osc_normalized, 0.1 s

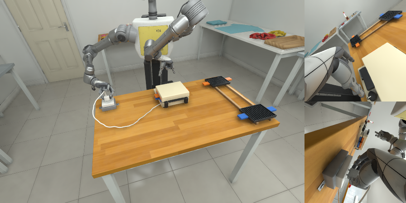R 456 -337 875, 89 30 -33, -31 95 3, 29, tips 15 27 134, 24 73 135, 5 73 134, -11 47 60. L 299 95 969, -1 2 -100, 35 -94 -2, 67, tips 9 6 134, 16 -107 136, 7 -47 80, -11 -43 71. Base. Camera 1296 60 1475, -79 -7 -61, -5 100 -6

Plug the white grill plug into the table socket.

[-0.003, 0.001, -0.016, 0.000, 0.000, 0.000, 0.73, 0.006, 0.003, 0.000, 0.000, 0.000, 0.000, 0.000, 0.000, 0.000, 0.000, 0.000, 0.000, -0.002, 0.002, 0.001, 0.000, 0.000, 0.000, -0.30, 0.000, 0.000, 0.000, 0.000, 0.000, 0.000, 0.000, 0.000, 0.000, 0.000, 0.000, 0.000, 0.000, 0.000, 0.000]
